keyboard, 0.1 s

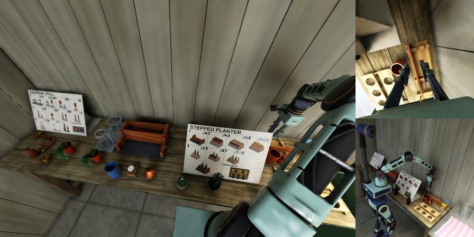R 559 587 470, 0 100 4, 14 -4 99, 34. Base. Camera 759, 0 71 71, 100 0 0

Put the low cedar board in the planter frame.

> d20 f8 s6 k1
